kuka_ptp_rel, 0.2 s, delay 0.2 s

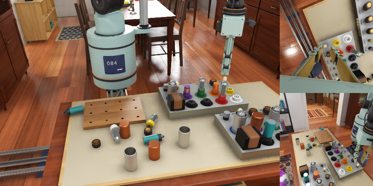R joints -44 37 114 0 29 162, 534 487 142, 1 0 -100, 88 -47 0, 39. Torso joints 154. Base. Camera 1453 -40 617, -85 12 -52, 16 99 -3

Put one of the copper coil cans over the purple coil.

PTP_REL {A1 3.76, A2 -1.32, A3 1.49, A4 -0.16, A5 -0.35, A6 -7.17}
GRIP(56.2)
